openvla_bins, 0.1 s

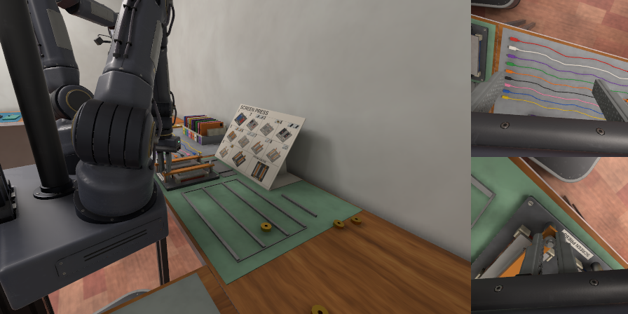R -259 42 825, -4 93 35, -99 -9 12, 15. L -497 -350 1000, -4 94 35, -69 -28 66, 110. Base. Camera 408, 4 -94 -35

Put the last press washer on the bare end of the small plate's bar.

128 130 129 128 128 128 31 128 128 128 128 128 128 255 128 128 128
